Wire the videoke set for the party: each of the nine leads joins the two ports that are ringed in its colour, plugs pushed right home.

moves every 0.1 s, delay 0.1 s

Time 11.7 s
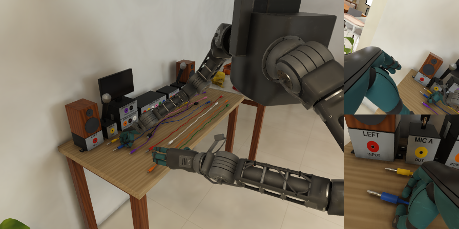C527 R432680506467588467430500571005t517533606i518562608m506543574r490540566e537606553 L500618414477544587597516518096t515512623i521394624m504394625r487393622e612589332

R500503500i501495500e498499501
R500506500t501501500i501495500
R500505501t501502500i501495500
Rt500503500i500495500
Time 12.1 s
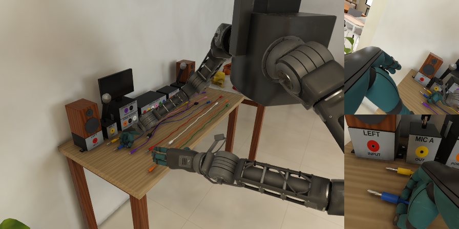C527 R432681507467588467430500571000t518534606i519556608m506543574r490540566e537606553 L500618414477544587597516518096t515512623i521394624m504394625r487393622e612589332

R501502500t499503500i500496500
Rt499503500i500496500
Rt500501499i501498499r500500499
Rt500504498i501496498m500500497r500500497
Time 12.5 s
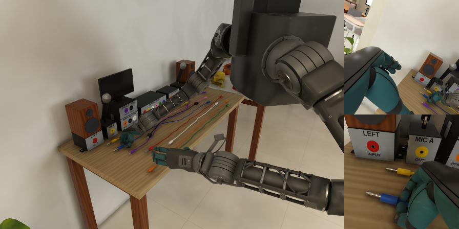C527 R432681507467588467430500571000t518536606i519554608m506543574r490540566e537606553 L500618414477544587597516518096t515512623i521394624m504394625r487393622e612589332

Ri501495497
Rm500500497r500500497
Rt500504498m500500497r500500497
R501498500m500500497
